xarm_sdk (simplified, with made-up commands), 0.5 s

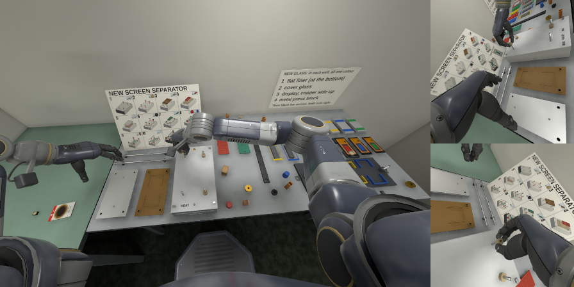R 474 93 121, 0 0 -100, 71 70 0, 9, tips 15 34 124, 24 57 126, 6 58 125, -10 43 56, -22 41 51. L 391 360 173, 0 0 -100, -64 77 0, 96, tips 15 12 123, 21 -106 124, 4 -106 125, -13 -107 122, -28 -104 102. Base. Head -6 52. Camera 108 -6 623, 62 -6 -78, -10 -99 0
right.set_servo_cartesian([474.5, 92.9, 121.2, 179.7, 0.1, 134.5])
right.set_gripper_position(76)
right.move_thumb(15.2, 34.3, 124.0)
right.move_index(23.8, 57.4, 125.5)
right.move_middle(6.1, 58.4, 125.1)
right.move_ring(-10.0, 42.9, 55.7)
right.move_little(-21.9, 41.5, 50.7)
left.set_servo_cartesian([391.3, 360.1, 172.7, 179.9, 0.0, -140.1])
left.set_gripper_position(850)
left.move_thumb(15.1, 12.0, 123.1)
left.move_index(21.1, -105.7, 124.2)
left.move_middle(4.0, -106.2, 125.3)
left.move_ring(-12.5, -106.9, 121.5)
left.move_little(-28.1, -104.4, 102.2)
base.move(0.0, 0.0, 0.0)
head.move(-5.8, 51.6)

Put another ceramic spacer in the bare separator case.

right.set_servo_cartesian([473.7, 93.4, 89.7, 179.7, 0.1, 134.5])
right.set_gripper_position(0)
right.move_thumb(17.0, 46.3, 120.1)
right.move_index(22.1, 49.8, 122.7)
right.move_middle(6.0, 53.5, 123.1)
right.move_ring(-10.2, 43.2, 55.6)
right.move_little(-21.5, 41.5, 50.7)
left.set_servo_cartesian([391.2, 359.9, 172.8, 179.9, 0.0, -140.1])
base.move(-0.2, 0.0, 0.0)
